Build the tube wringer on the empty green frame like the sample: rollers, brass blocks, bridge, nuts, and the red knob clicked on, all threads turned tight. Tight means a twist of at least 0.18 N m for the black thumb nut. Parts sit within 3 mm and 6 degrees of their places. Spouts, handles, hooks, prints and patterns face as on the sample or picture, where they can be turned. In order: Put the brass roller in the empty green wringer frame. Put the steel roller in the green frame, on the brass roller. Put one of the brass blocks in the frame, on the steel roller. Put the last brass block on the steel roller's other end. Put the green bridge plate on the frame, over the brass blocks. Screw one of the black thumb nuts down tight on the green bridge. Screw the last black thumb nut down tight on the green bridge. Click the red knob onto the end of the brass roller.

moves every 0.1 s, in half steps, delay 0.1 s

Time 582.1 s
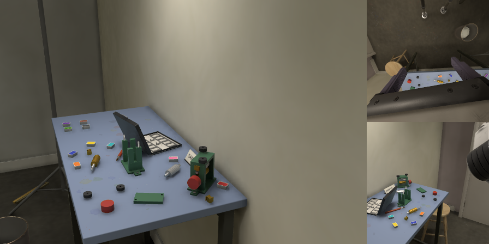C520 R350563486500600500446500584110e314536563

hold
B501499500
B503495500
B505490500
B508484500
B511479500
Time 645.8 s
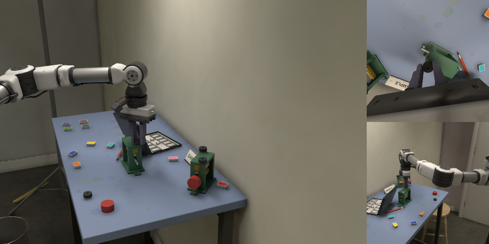C520 R466624533501600499421501561024e376574539

R500504502500614500500
R500504502500606500500
R500504500500568500500
R500502500500528500500
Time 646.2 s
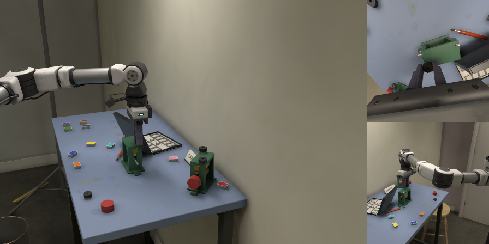C520 R466624533501600499483501599024e376575539

hold
hold
R500502500500500500510
R500502500500500500508
hold
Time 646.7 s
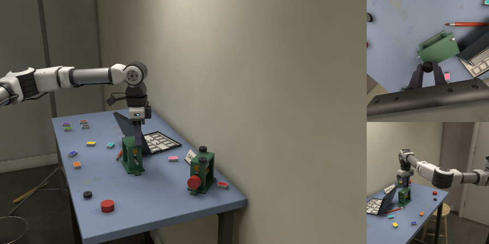C520 R466624533501600499489501599024e376575539

hold
R500502500
hold
R500500500500492500500
R500500500500454500500e502504500
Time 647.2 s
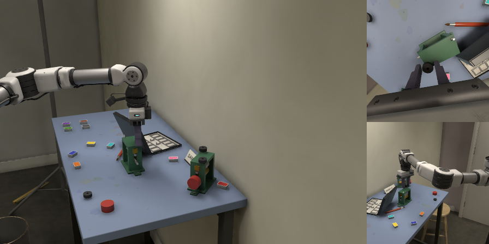C520 R466625533501600499489501599032e376575539

R500500500500412502500
R500500500500388500500
R500498500502382500500
R500498500502380500500
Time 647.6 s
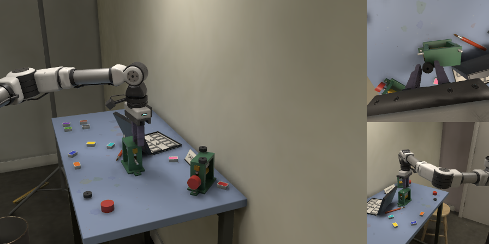C520 R466625533501600499435501576032e376575539

R500500500500380500500
R500502500500380500500
R500500500500380500500
R500498500500382500500
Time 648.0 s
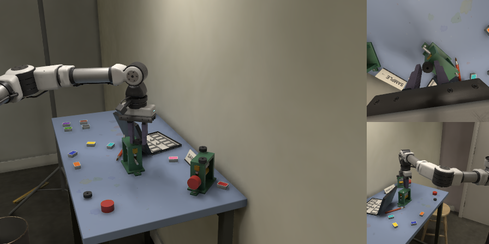C520 R466625533500600500400500493032e376573539

R500500500500382500500
R500500502500382500500
R500500500500380500500
R500498500500380500500
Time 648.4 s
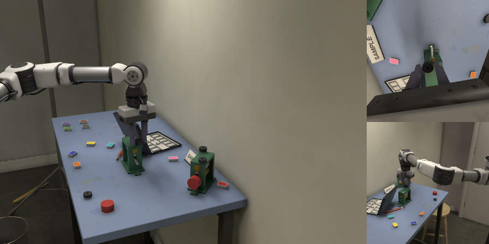C520 R466624533500600499437499422032e376570538

R500500500500380500500
R500500500502382500500
R500500500502382500500
R500498500500382500500e500492498
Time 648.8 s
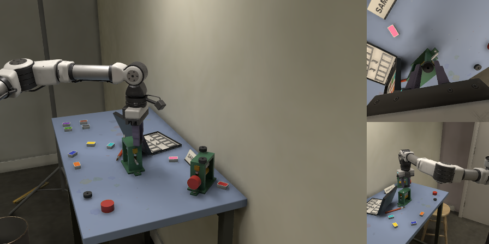C520 R466624533500600500514500401032e376567538

R500500500500380500500
R500500500500380500500
R500500500502380500500
R500500500500382500500
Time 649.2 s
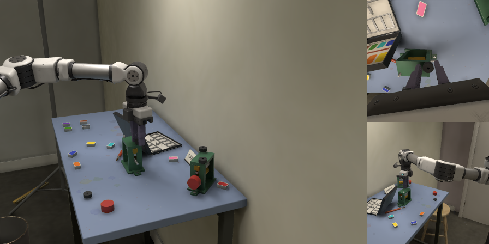C520 R466624533500600499576499435032e376564537

R500500500500382500500
R500500500500380500500
R500500500502380500500
R500500500500380500500
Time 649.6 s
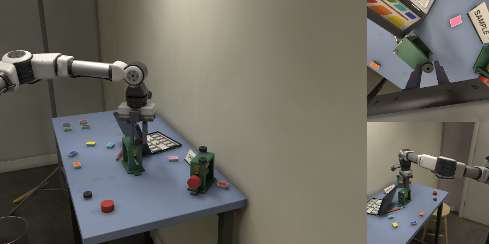C520 R466625533500600499599500511032e376560536

R502498500500382500500
R500500500500382500500
R500498500500388500500
R498500500500426500500
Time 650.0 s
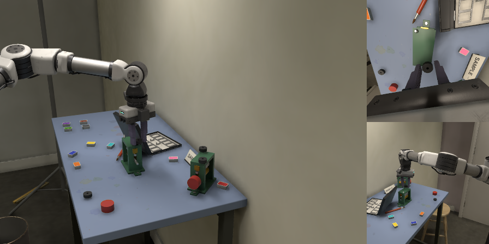C520 R466625533500600499560500580032e376555534

hold
hold
R500500500500500500468
hold
hold
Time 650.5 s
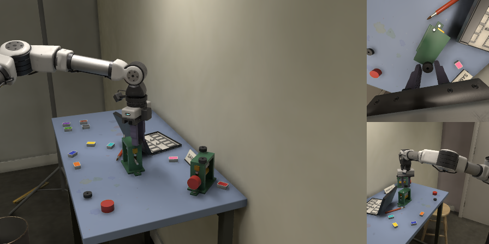C520 R466624533501600499540500592032e376554534

hold
hold
hold
R500500500500506500500
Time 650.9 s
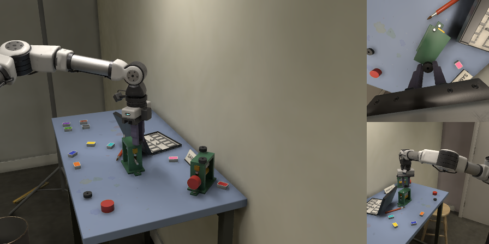C520 R466624533501600499540500592024e376554534

R500500500500542500500
R500500500500584500500e501522508
R500500500500608500500
R500500500500612500500
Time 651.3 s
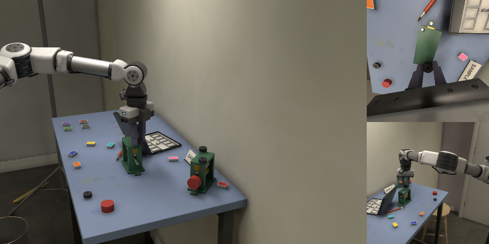C520 R466624533500600499577500564024e376558535

R500500500500612500500
R500500500500612500500
R500500500500612500500
R500500500500612500500
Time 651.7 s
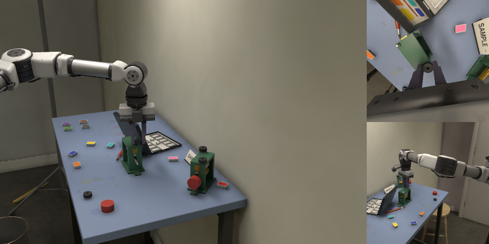C520 R467624533500600499598499482024e376562536

R500500500500612500500
R500500500500612500500
R500500500500612500500
R500500500500614500500e503522505
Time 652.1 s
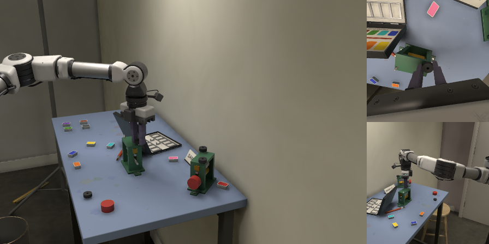C520 R467624533500600500566499424024e376565537

R498500500500614500500
R498500500498612500500
R498500500500612500500
R498500500500612500500
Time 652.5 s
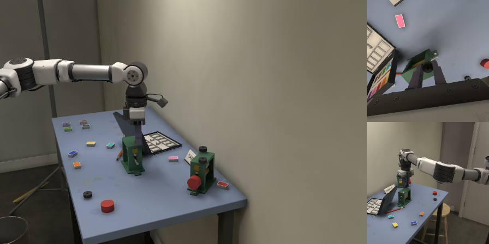C520 R467624533501600500493500400024e376569538

R500500500500612502500
R500500502500612502500
R500500502498612500500
R498500502500612502500
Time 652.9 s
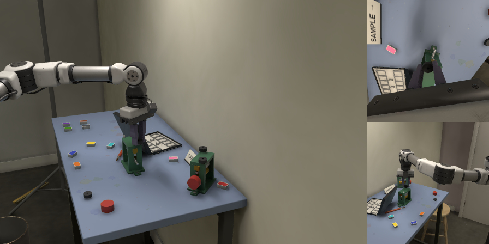C520 R467624533501600500425500433024e376571538

R500500502500612502500
R500500502500614502500
R500500502500614502500
R500500502500612502500
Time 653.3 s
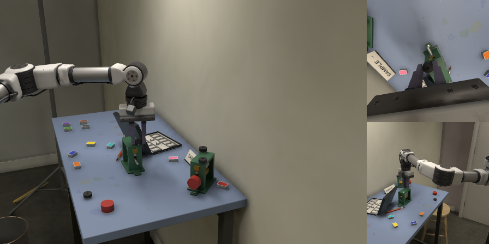C520 R466624533501600500400501505024e376573539

R500500502500612502500
R500500502500612502500
R500500502500612502500e502512500
R500500502500612502500
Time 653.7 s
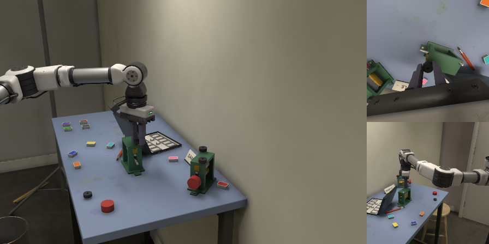C520 R466624533501600499432501573024e376575539

R500500502500612502500
R500500502500606502500
R500500502500570502500
hold
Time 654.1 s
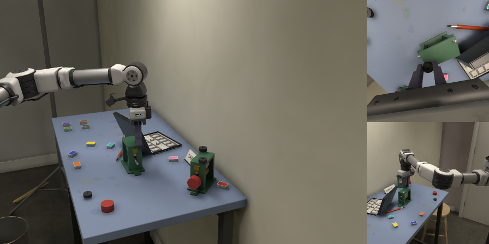C520 R466624533501600499495501600024e376576539

hold
hold
R500500500500500502510
R500500500500500502508
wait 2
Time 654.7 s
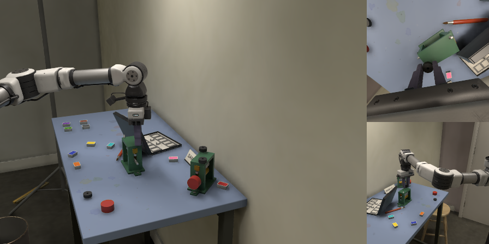C520 R466624533500600499496501600032e376576539

hold
hold
R500500500500474500500
R500500500500432500500
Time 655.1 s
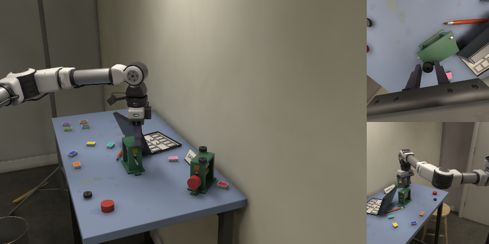C520 R466624533500600499490501600032e377576539

R500500500500396500500
R500500500502384500500
R500500502502380500500
R500500500500380500500e500498500
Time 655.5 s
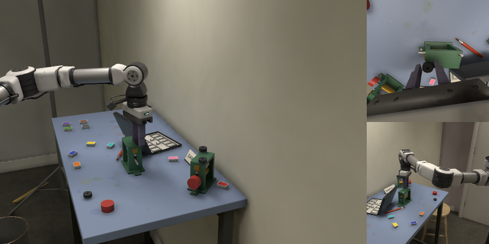C520 R466624533500600500418500558032e376574539

R500500500500380500500
R500500500500382500500
R500500500500382500500
R500500500500382500500
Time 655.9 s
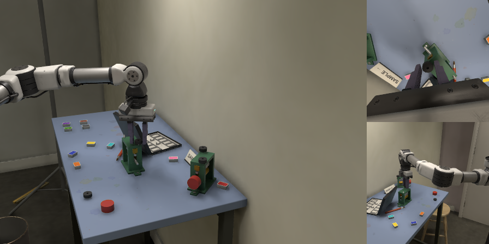C520 R466624533500600499402500480032e376573539

R500500500500380500500
R500500500500380500500
R500500500500380500500
R500500500502382500500
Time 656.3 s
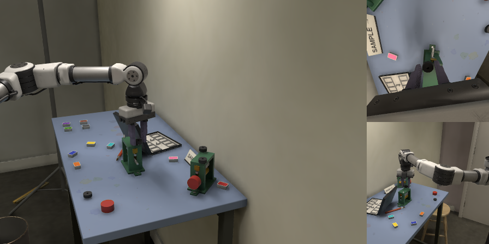C520 R466625533500600499440499420032e376571538

R500500500502382500500
R500500500500382500500
R500500500500380500500
R500498500500380500500
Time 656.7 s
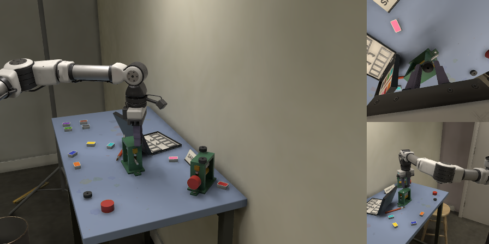C520 R466625533500600499518499402032e376568538

R500500500500380500500
R500500500500382500500e500490498
R500500500500382500500
R500500500502380500500
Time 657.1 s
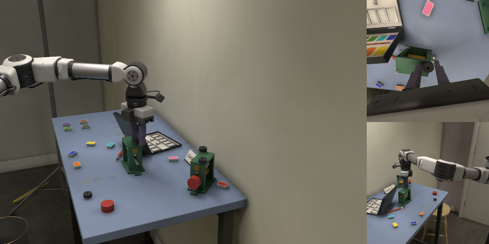C520 R466624533500600499584499446032e376565537

R500500500502380500500
R500500500500382500500
R500498500500382500500
R500500500500380500500
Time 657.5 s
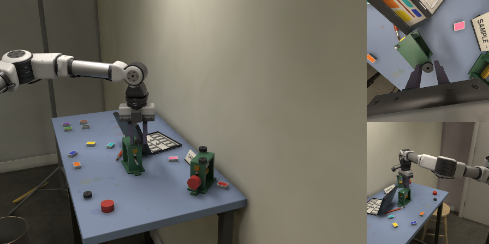C520 R466625533500600499597500525032e376561536

R502498498500380500500
R500500500500380500500
R500500502500406500500
R498500500500450500500
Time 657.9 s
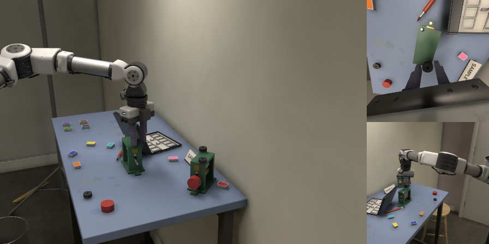C520 R466625533500600499552500586032e376556535

R500500500
hold
R500500500500500500468
R500500500
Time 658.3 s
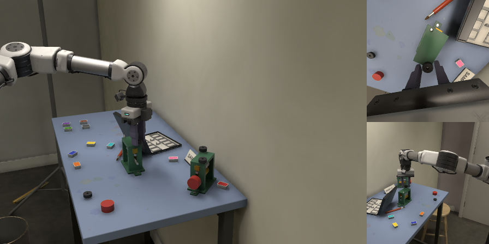C520 R466625533500600499546500589032e376556535

hold
hold
hold
hold
R500500500500526500500
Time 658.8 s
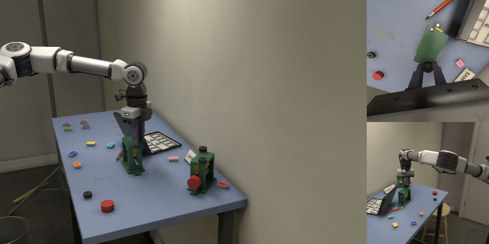C520 R466624533500600499546501589024e376556535

R500500500500568500500
R500500500500604500500
R500500500500616500500e498530510
R500500500500618500500
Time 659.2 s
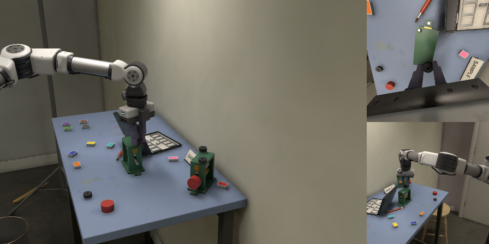C520 R466624533500600499583500556024e376559536

R500500500500620500500
R500500500500620500500
R500500500500620500500
R500500500498618500500
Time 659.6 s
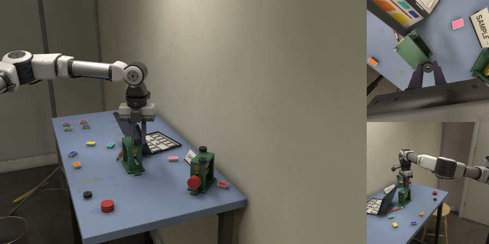C520 R467624533500600500598500478024e376564537

R500500500498618500500
R500500500498620500500
R498500500498620500500
R498500500498620500500
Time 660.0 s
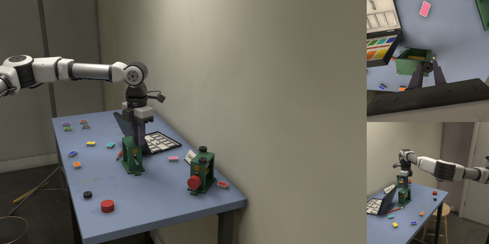C520 R467624533500600500550500413024e376567538

R498500500498618500500
R498500500498618502500
R498500500498618502500
R498502502498620502500
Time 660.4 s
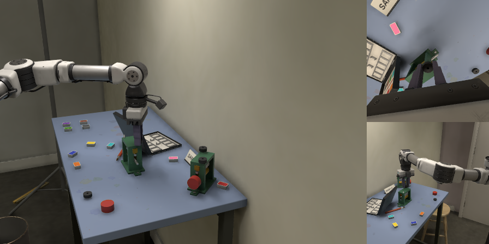C520 R467624533501600500471500404024e376570538

R498500502500620502500
R498500502500620502500
R500502502500618502500
R500502502500618502500e506520501
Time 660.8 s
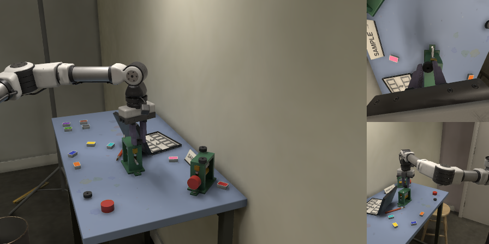C520 R467624533501600500410501457024e376572539

R500502502500620502500
R500502502500620502500
R500502502500620502500
R500502502500618502500
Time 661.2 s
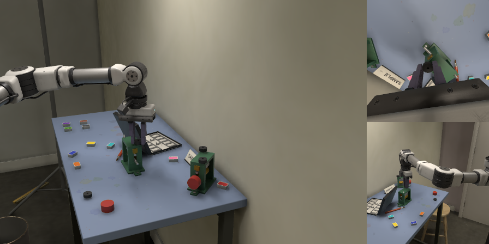C520 R466625533501600499407501537024e376575539

R500502502500618502500
R500502502500618502500
R500502502500620502500
R500502502500596500500
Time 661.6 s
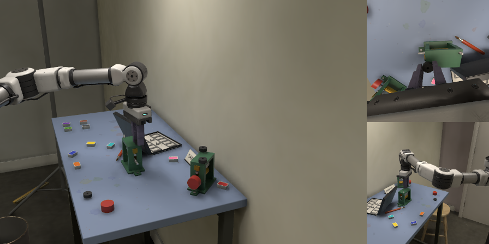C520 R466625533501600499463501593024e376576539

R500502500500552500500
hold
hold
hold
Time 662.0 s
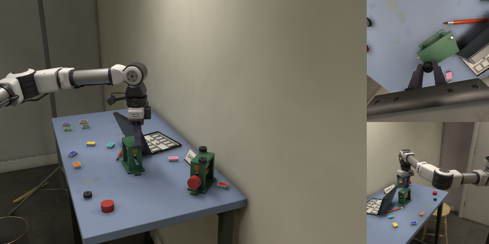C520 R466625533501600499496501600024e376576539

R500500500500500500510
R500500500500500500508
hold
hold
R502500500500474502500
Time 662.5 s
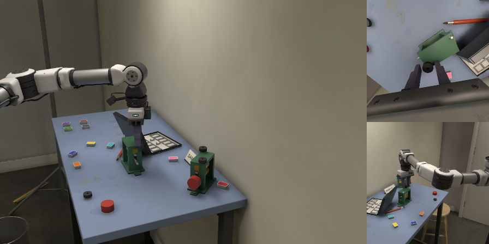C520 R466625533501600499496501600034e376576539

R502500500500432502500
R500500500500396500500
R500500502502382500500
R500500502502380500500
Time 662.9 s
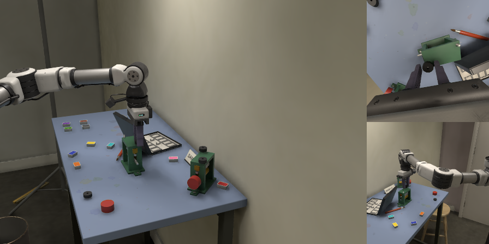C520 R466625533500600499448501586032e376575539

R500500500500382500500
R498500500500382500500e500498500
R500500500500380500500
R500500498500380500500
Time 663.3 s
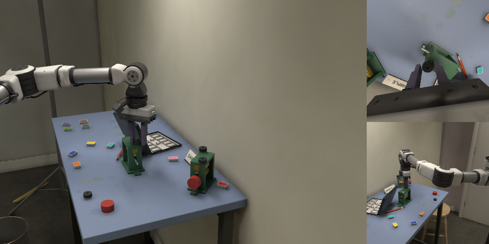C520 R466625533500600499402500521032e376574539

R500500500500380500500
R500500500500382500500
R500500500502382500500
R500500500502382500500
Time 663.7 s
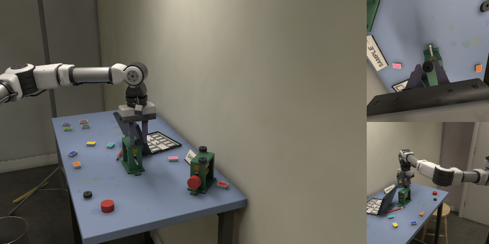C520 R466625533500600499418500442032e376571538

R500500500500380500500
R500500500500380500500
R500500500500380500500
R500500500500382500500
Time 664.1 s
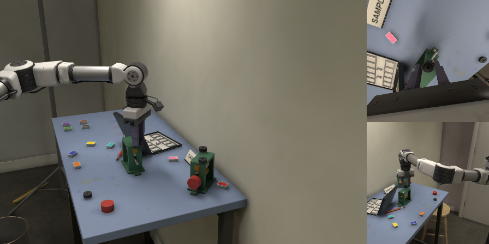C520 R466625533500600499487499401032e376569538

R500498500500382500500e498494500
R500498500502380500500
R500500500502380500500
R500500500500382500500
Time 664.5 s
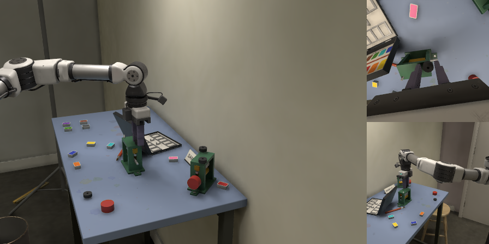C520 R466624533500600500564500423032e376566538

R500500500500382500500
R500500500500380500500
R500500500500380500500
R500500500500380500500
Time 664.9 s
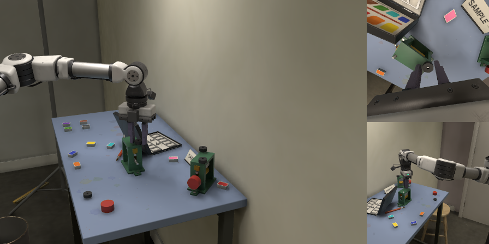C520 R466625533500600499600500495032e376563537

R500498500502382500500
R500500500500382500500
R500500500500382500500
R500500502500404500500
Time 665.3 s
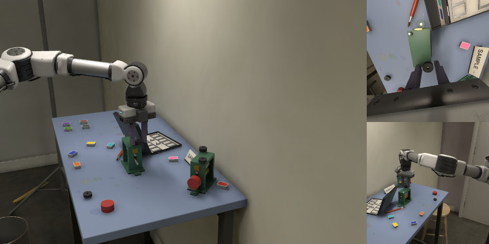C520 R466625533501600499572500569032e376558535

R502498500500448500500
R500500500
hold
R498500500500502500468
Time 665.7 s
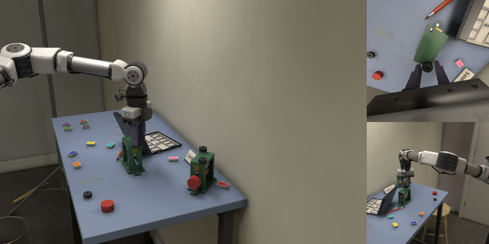C520 R467625533501600499545500589032e376557535

R500500500
hold
hold
hold
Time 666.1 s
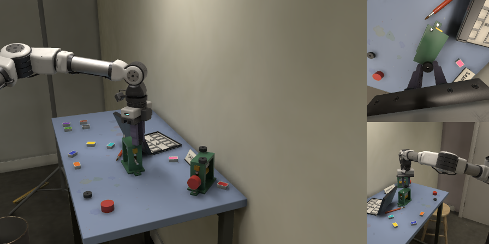C520 R466624533500600499546501589024e376557535

hold
R500500500500522500500
R500500500500562500500
R500500500500596500500
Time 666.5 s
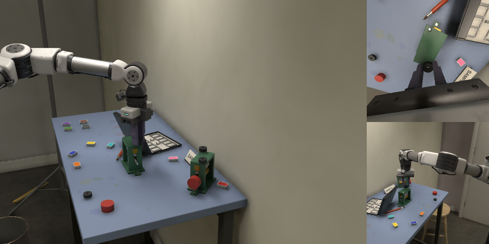C520 R466624533500600499561501579024e376558535

R500500500500610500500
R500500500500612500500
R500500500500612500500
R500500500500610500500
